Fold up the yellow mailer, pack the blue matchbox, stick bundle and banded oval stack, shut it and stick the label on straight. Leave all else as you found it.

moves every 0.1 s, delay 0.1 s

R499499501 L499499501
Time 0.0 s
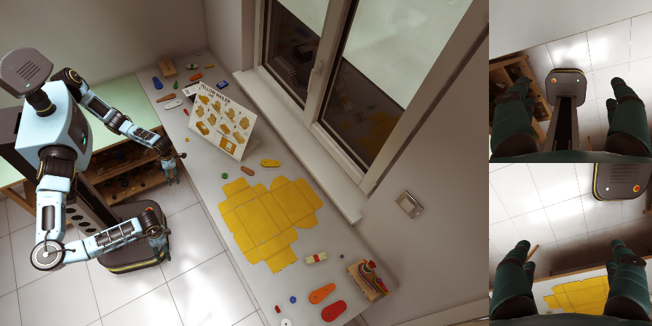C556 R419805358500600500476500597112t519434631i519566631m481566631r481434631e351738326 L413823458500600500524500403112t519566631i519434631m481434631r481566631e349778500

Le503498503
Le507496510
Le509495513
hold
hold
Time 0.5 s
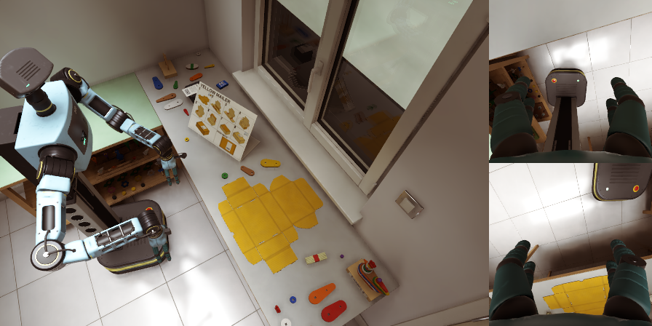C556 R419805359500600500476500597112t519434631i519566631m481566631r481434631e351737326 L413823458500600500524500403112t519566631i519434631m481434631r481566631e350777503

R498499500
hold
hold
hold
hold
B501497501
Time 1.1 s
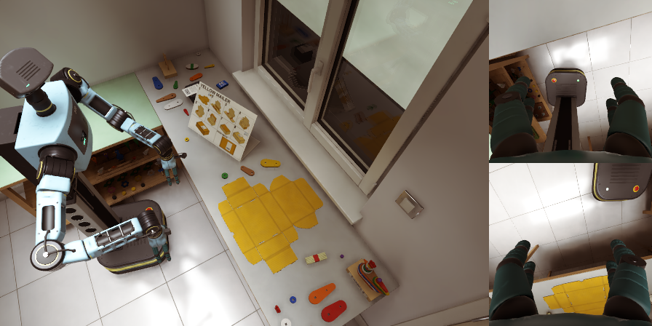C556 R419805358500600500476500597112t519434631i519566631m481566631r481434631e351737326 L413823458500600500524500403112t519566631i519434631m481434631r481566631e351777504

B503492502
B506486504
B509479506
B511473508
L500500499 B513468509
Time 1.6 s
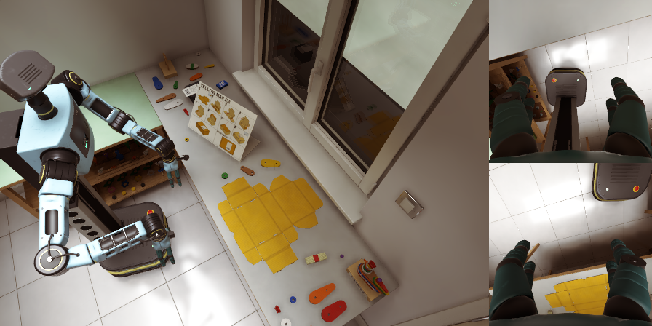C556 R425804354500600500475500597112t519434631i519566631m481566631r481434631e356737322 L417823454500600500525500403112t519566631i519434631m481434631r481566631e354777499

B515463511
B517458513
B519453514
B521449514
B522446515
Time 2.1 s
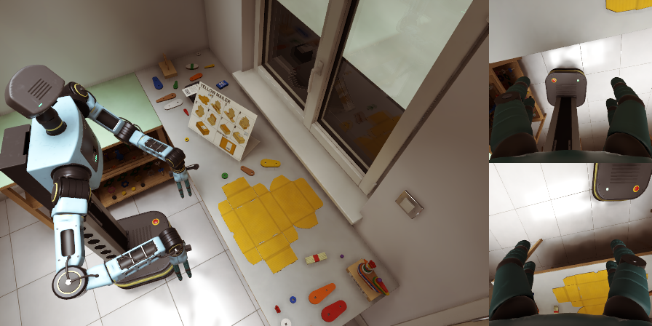C556 R441805342500600500471500596112t519434631i519566631m481566631r481434631e375737305 L429823441500600500529500404112t519566631i519434631m481434631r481566631e365777482

B523444517
B524442518
B525440518
B526439517
B526439517
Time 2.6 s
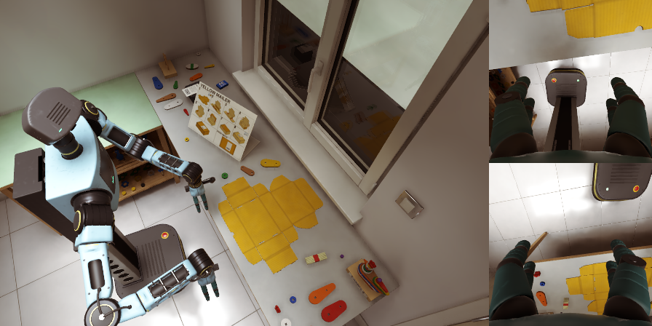C556 R467805323500600500465500594112t519434631i519566631m481566631r481434631e403737283 L449823422500600500535500406112t519566631i519434631m481434631r481566631e383777459

B525439518
B524440518
B524442517
B523445516
B522447515
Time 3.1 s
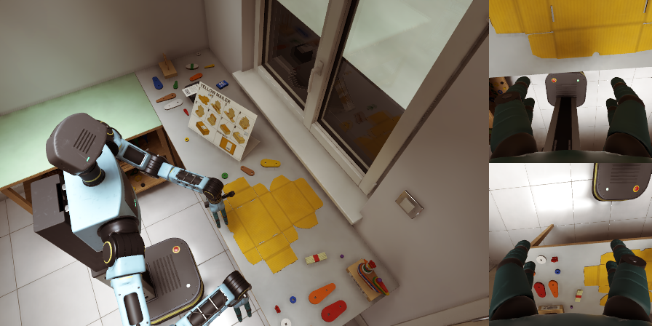C556 R499805304500600500458500591112t519434631i519566631m481566631r481434631e435737262 L474823401500600500541500409112t519566631i519434631m481434631r481566631e403777436

B520451515
B519455514
B517460512
B514465510
B512470508
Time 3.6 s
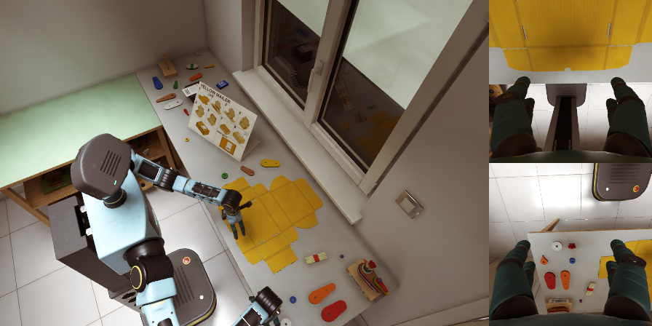C556 R522805293500600500454500589112t519434631i519566631m481566631r481434631e462737246 L492823388500600500546500411112t519566631i519434631m481434631r481566631e420777419

B510475507
B507481505
B505488504
B503494502
hold
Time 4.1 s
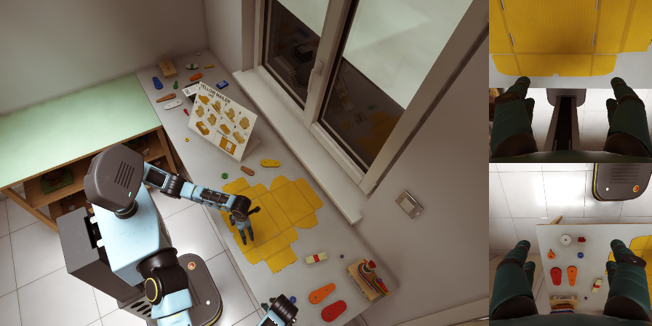C556 R532805288500600500452500588112t519434631i519566631m481566631r481434631e474738239 L500823383500600500548500412112t519566631i519434631m481434631r481566631e428777411

hold
hold
hold
hold
hold
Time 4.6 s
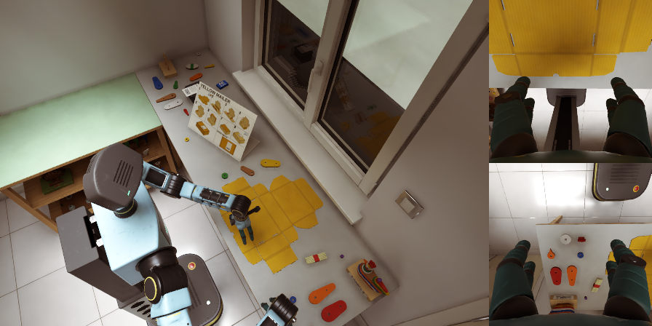C556 R532805288500600500452500588112t519434631i519566631m481566631r481434631e475737239 L500823383500600500548500412112t519566631i519434631m481434631r481566631e429777411

hold
hold
L499499501
L503500503501502498500
L512501510504505493500
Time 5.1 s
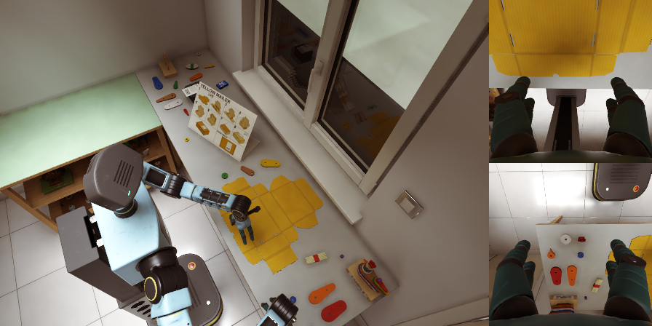C556 R532805288500600500452500588112t519434631i519566631m481566631r481434631e475737239 L500823383500600500548500412112t519566631i519434631m481434631r481566631e429777411

L524501521509510487500e503498506
L538499533514516481500e503497508
L551493544521523476500e504495511
L562484553530531472500e505493515
L571470559540539470500e505492519
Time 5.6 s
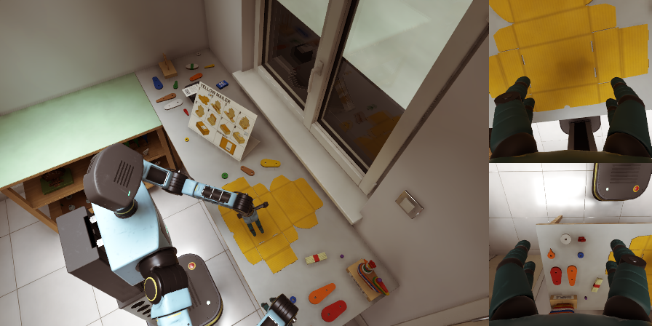C556 R532805288500600500452500588112t519434631i519566631m481566631r481434631e475737239 L516823396526595516528509404112t519566631i519434631m481434631r481566631e430776414

L575455561551547470500e505491522
L575438556563553472500e504489524
L570425544576558476500e504487526
L562419525589560480500e503485528
L549422502601561485500e504484528
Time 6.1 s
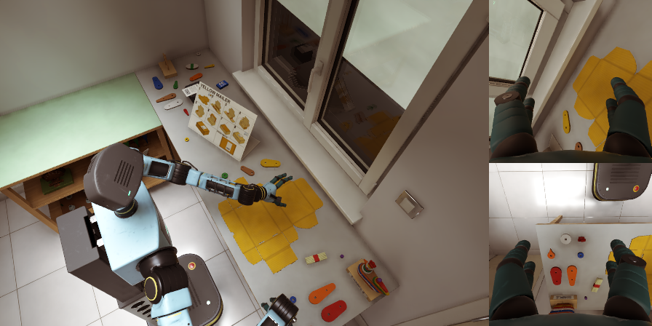C556 R532805288500600500452500588112t519434631i519566631m481566631r481434631e475737239 L551798420582544537479583447112t519566631i519434631m481434631r481566631e433770423

L535433480612560489500e505481527
L520451463620556490500e506478526
L506474457623553490500e508476523
L495498462623549490500e508476520
L486520478620547491500e507476518
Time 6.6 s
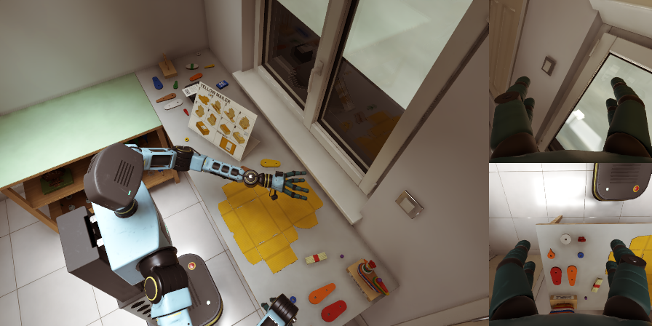C556 R532805288500600500452500588112t519434631i519566631m481566631r481434631e474738239 L565774407598504480518526595112t519566631i519434631m481434631r481566631e436761435

L480534499614547493500e507477515
L476542524607545497500e506476515
L474543546598543501500e506476513
L473537562588540506500e505477512
L473527571577535511500e505479509
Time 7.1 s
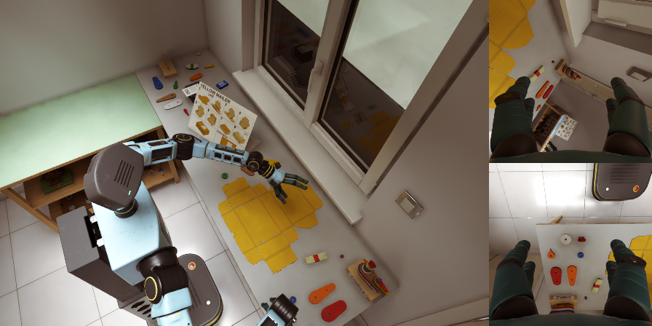C556 R532805288500600500452500588112t519434631i519566631m481566631r481434631e474738239 L556791412575556464557418492112t519566631i519434631m481434631r481566631e439751443

L475517572566529513500e504481507
L477508567554524514500e504484505
L480501557542518513500e504487504
L484498543530512511500e503490502
L489497528519507508500e503494500
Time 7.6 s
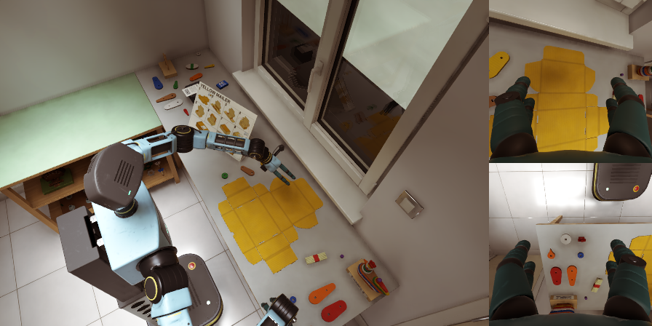C556 R532805288500600500452500588112t519434631i519566631m481566631r481434631e474738239 L546797442555584502546472416112t519566631i519434631m481434631r481566631e440743447

hold
hold
L498499501
hold
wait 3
L497499500
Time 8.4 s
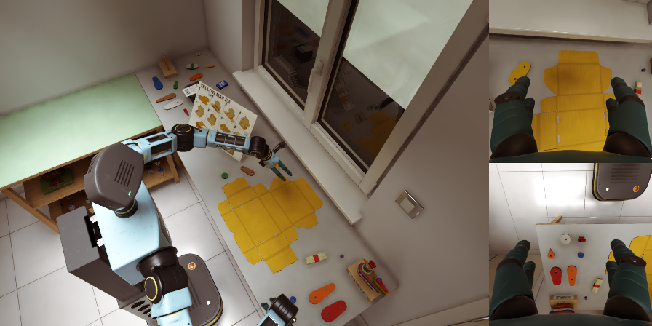C556 R532805288500600500452500588112t519434631i519566631m481566631r481434631e474738239 L544797447551586510544485411112t519566631i519434631m481434631r481566631e440742447

hold
hold
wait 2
R499500501
R501502502502500500500
R503506505505500499500e499509503
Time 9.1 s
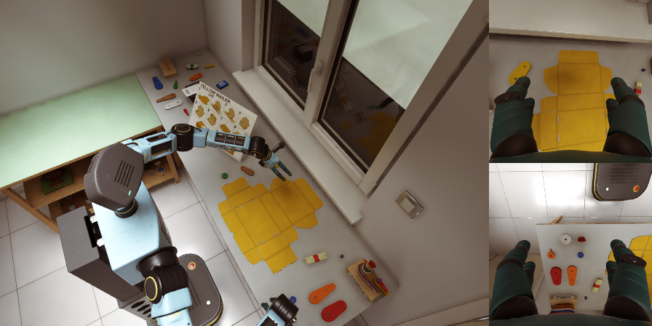C556 R532805288500600500452500588112t519434631i519566631m481566631r481434631e474738239 L544797447551586510544485411112t519566631i519434631m481434631r481566631e440742448

R505510510508500498500e497518505
R507514516511500498500e497525508
R509517525513498498500e499529512
R512519537516497497500e502534517 L498499501
R514520551518494495500e505539524
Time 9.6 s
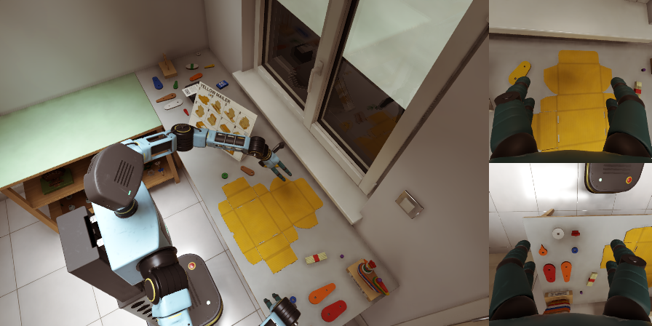C556 R535810294501599513451490587112t519434631i519566631m481566631r481434631e474745241 L544797447551586510544485411112t519566631i519434631m481434631r481566631e440742448

R516518567520491494500e510542532
R517513584521488492500
R517507600522486491500
R515501610520488492500e529532558
R512495617516490494500e535522564
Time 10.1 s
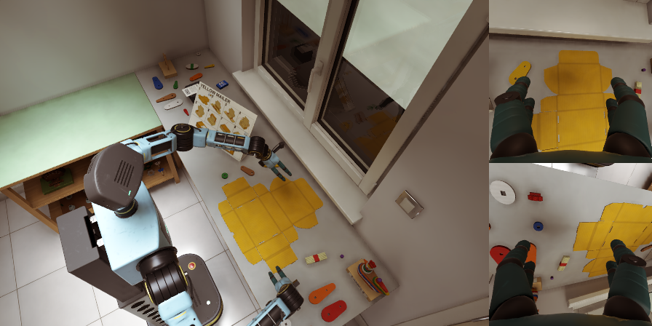C556 R543818325505591541438470573112t519434631i519566631m481566631r481434631e479763257 L544797447551586510544485411112t519566631i519434631m481434631r481566631e440742448

R509492616511495497500e539510569
R507491609506502501500e540499571
R506490599500508502500e539488570
R508486587496511501500e536478568
R511480574493512497500e532470564
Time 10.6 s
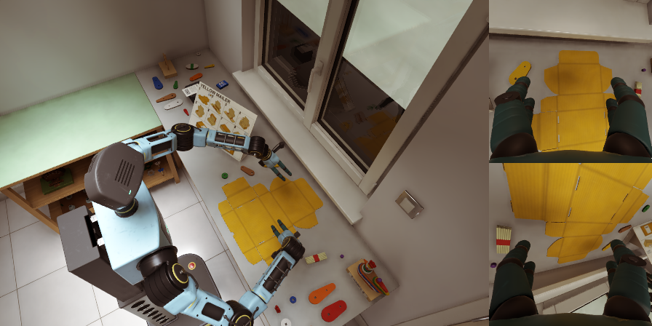C556 R549816375504584554434461565112t519434631i519566631m481566631r481434631e496767287 L544797447551586510544485411112t519566631i519434631m481434631r481566631e440742448

R516475562493512493500e526464559
R520471550493512490500e521462552
R522468539494511488500e515463545
R523467530495511487500e510466537
R521469522497509488500e507470530
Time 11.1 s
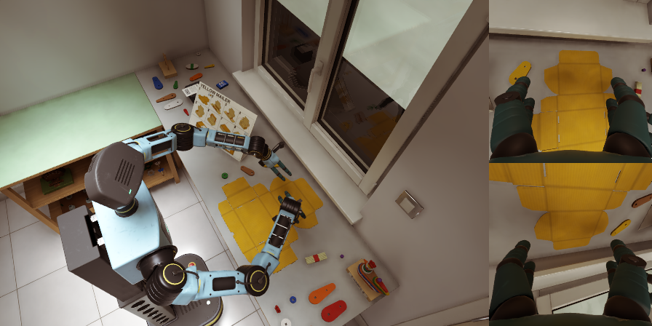C556 R557806402520588543444475579112t519434631i519566631m481566631r481434631e508752312 L544797448551586510544485411112t519566631i519434631m481434631r481566631e439742448

R517475514498507490500e504477522
R511482508499505493500e502485515
R505490503
hold
hold
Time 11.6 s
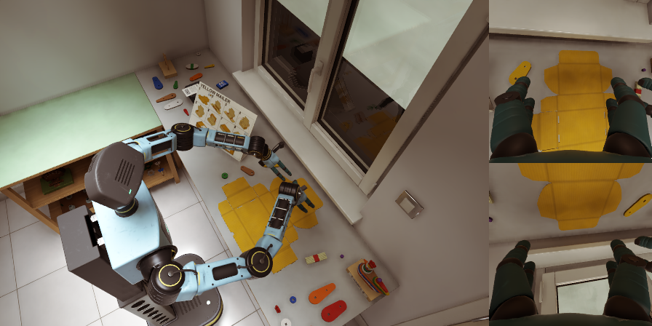C556 R565796409536586537449485585112t519434631i519566631m481566631r481434631e510743320 L544797448551586510544485411112t519566631i519434631m481434631r481566631e439742448

hold
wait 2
R498499498
R497499498
hold
hold
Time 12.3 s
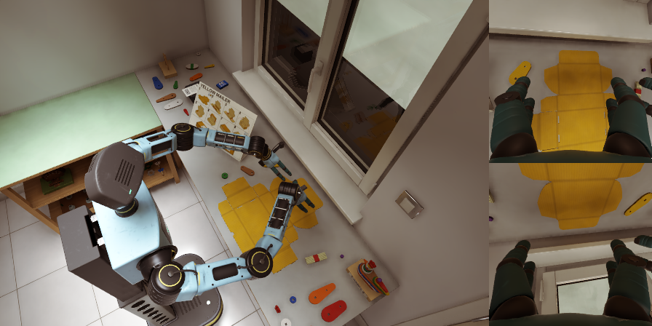C556 R565796409536586537449485585112t519434631i519566631m481566631r481434631e510743320 L544797448551586510544485411112t519566631i519434631m481434631r481566631e439742448

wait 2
R499501499 L498502499
R499506499e499507503 L498507499e502507498
R499514499e499514503 L498514499e502515498
R499521499e499521503 L499521499e502522497
R499527500e498525504 L499527500e503525496
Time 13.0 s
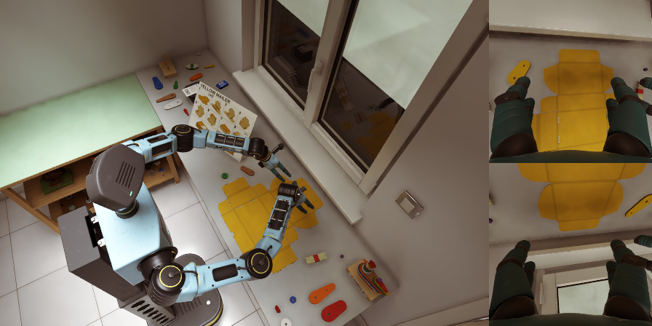C556 R564799409536586537449485585112t519434631i519566631m481566631r481434631e510745319 L544800447551586510544485411112t519566631i519434631m481434631r481566631e439744448

R499528500e498526504 L499528500e503526496
R498526499e499525503 L499526499e502525497
R498524499e499524502 L499523499e502524498
R498524498e499524502 L499523499e502524498
R499522499e499524503 L498522499e502524498
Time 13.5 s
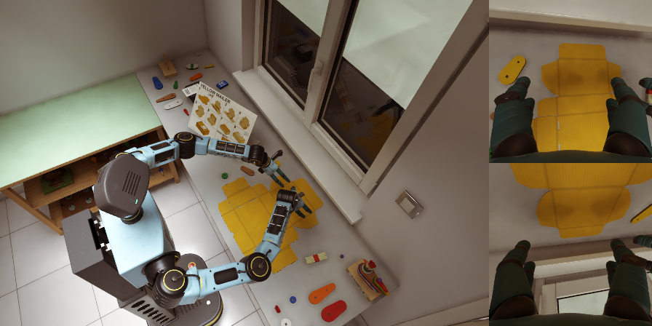C556 R564812409536586537449485585112t519434631i519566631m481566631r481434631e510756320 L544813447551586510544485411112t519566631i519434631m481434631r481566631e439755447

R499523499e499524503 L498523499e502524498
R499523499e499524503 L499523500e502524498
R499524499e499524503 L499523500e502524498
R499523499e499524503 L499523499e502524498
R499523499e499524503 L499523499e502524498
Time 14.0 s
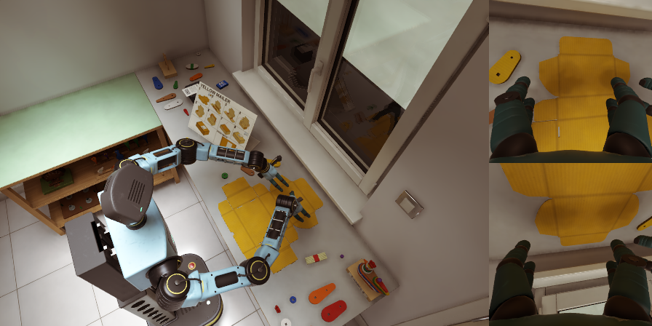C556 R565823409536586537449485585112t519434631i519566631m481566631r481434631e510767320 L544823447551586510544485411112t519566631i519434631m481434631r481566631e440766447

R498522499e500524502 L499523499e502524498
R498523499e500525502 L499524499e502525498
R499522499e500525502 L498522499e501525499
R499518499e500523502 L498518500e501524500
R499511500e500515502 L498511500e501516499
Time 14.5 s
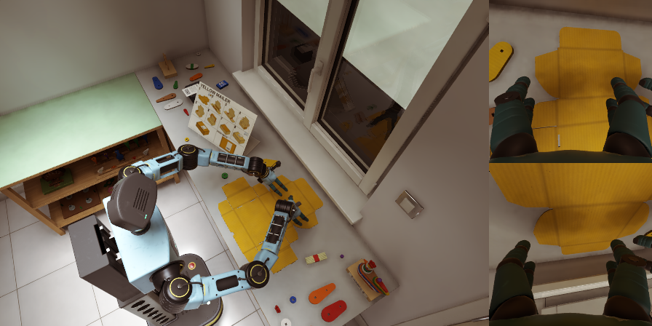C556 R564833409536586537449485585112t519434631i519566631m481566631r481434631e510779320 L544834447551586510544485411112t519566631i519434631m481434631r481566631e440777448

hold
hold
hold
L499500499
R499500499
hold
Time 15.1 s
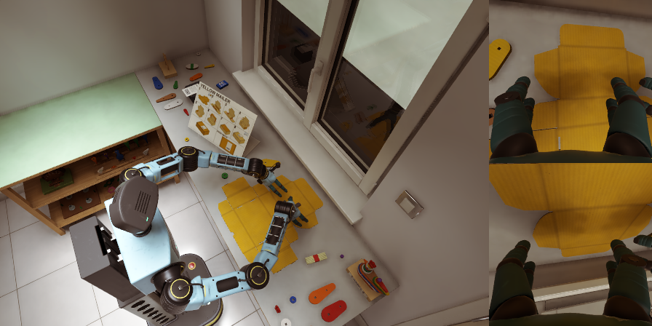C556 R564835409536586537449485585112t519434631i519566631m481566631r481434631e510782320 L544836447551586510544485411112t519566631i519434631m481434631r481566631e439781448

R499509499 L499508499t500489500i500511500m500511500r500489500
R499527499 L499527499t500488500i500512500m500512500r500488500
R499536499 L500536499501500500500t500489500i500511500m500511500r500489500
R499527499 L500526499t500489499i500510499m500510499r500489499
Lt500489500i500511500m500511500r500489500
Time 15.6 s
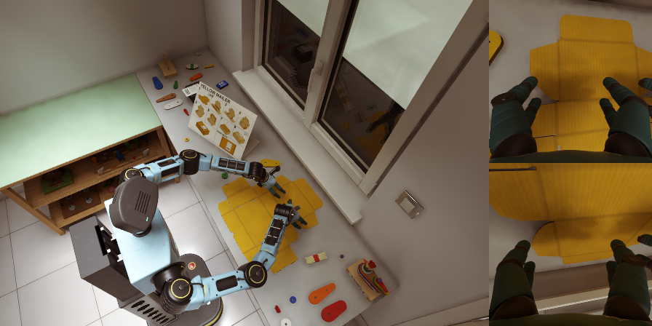C556 R565844409536586537449485585112t519434631i519566631m481566631r481434631e509785321 L544845447550586510544485411092t519554631i519446631m481446631r481554631e440784445

Lt500489500i500511500m500511500r500489500
L498499499t500497500i500504500m500504500r500496500
Lt500490500i500515500m500515500r500485500
Lt500499500i500501500m500501500r500499500
Lt500490499i500514499m500514499r500486499
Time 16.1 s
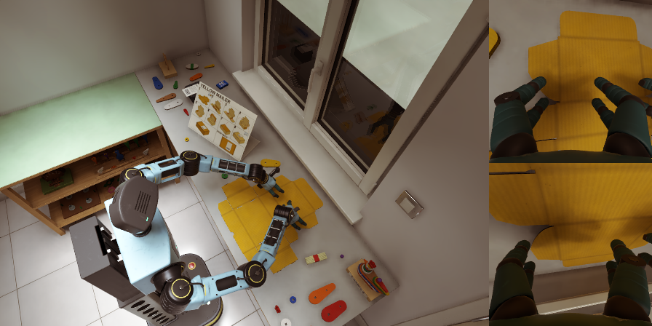C556 R564846409536586537449485585112t519434631i519566631m481566631r481434631e508786322 L544847447551586511544485411063t519540631i519460632m481460632r481540631e441785444

R500499499 L499499498t500501500i500499500m500499500r500502500
hold
Li500495500m500495500r500505500
Lt500502500
hold
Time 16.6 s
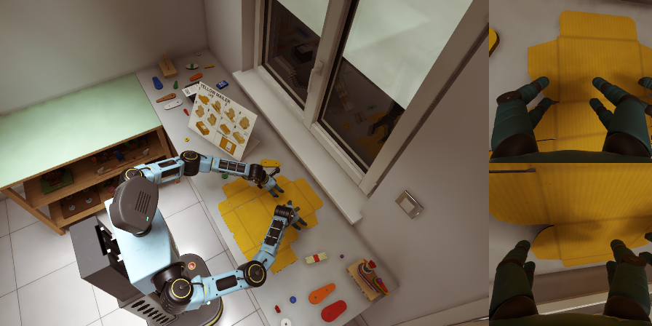C556 R565846409536586537449485585112t519434631i519566631m481566631r481434631e508786322 L544847447551586511544485411063t519539631i519461631m481461631r481540631e441785444

hold
R497509504500499500500 L497509504
R495519508 L495519508
R495522508 L495522508
R497517504 L496517504
R498509500 L498509500
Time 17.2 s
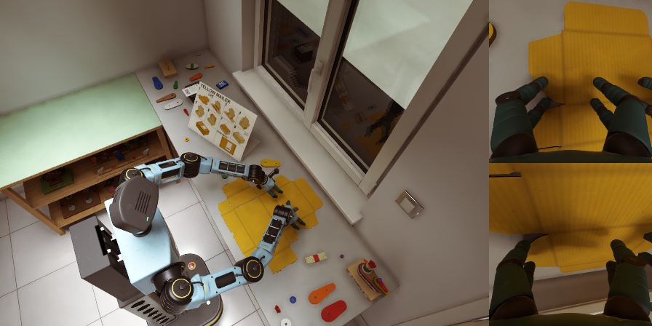C556 R564852411536586537449485584112t519434631i519566631m481566631r481434631e506787326 L543853449550586511544485411064t519540631i519460631m481460631r481540631e441787443

hold
hold
hold
R495501498 L495503496499499500500
R489500496 L491502492
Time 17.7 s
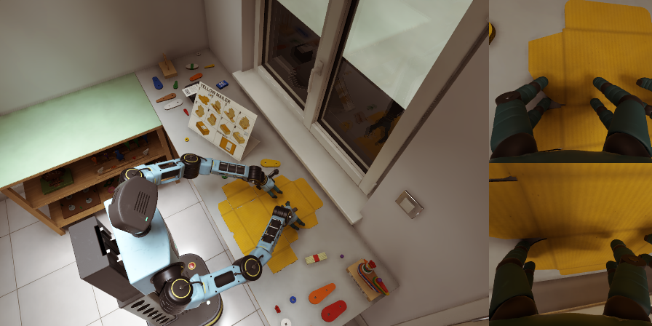C556 R564853411536586537448486584112t518434631i519566631m481566631r481434631e504788327 L543853449551586512544486411064t519540631i519460631m481460631r481540631e441787442

R482500492t501501500 L484502487
R477499489 L478502485
R473499486 L473502483
R470500484t501501501 L470502483
R470500483e505505472 L470502483
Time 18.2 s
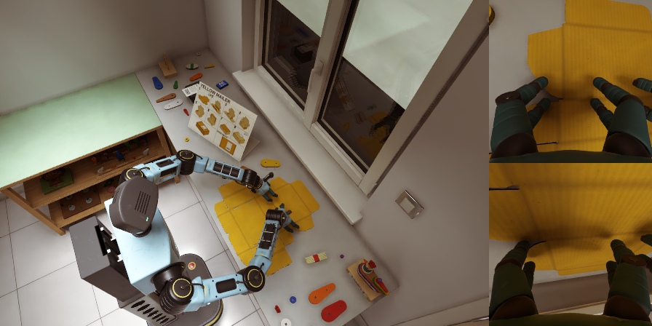C556 R555853407536586537449486585112t518434631i519566631m481566631r481434631e507791318 L535853444551585512544486411064t519540631i519460631m481460631r481540631e435789448

R470500482 L469502483
R470500483 L470502483
R470500483t501500500 L470502482499501500500m500499501
R470501483 L470502483
R470501483 L470502483
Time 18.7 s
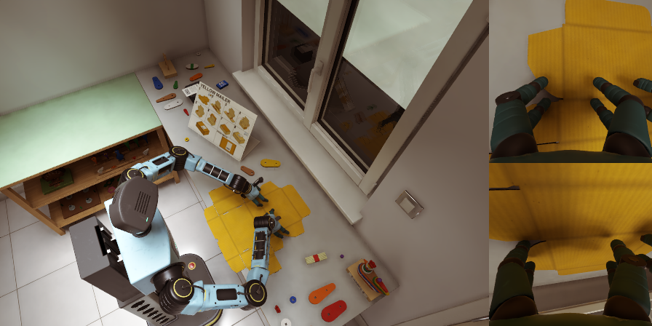C556 R542853400536585537448485584112t519434631i519566631m481566631r481434631e508793306 L523853437551585512544486411064t519540631i519460631m481460631r481540631e425790455

R470501483500501501500 L470503483
R470501483 L470503483m500498500
R470501483 L470503483
R471500484 L471503484
R480500489 L479503488
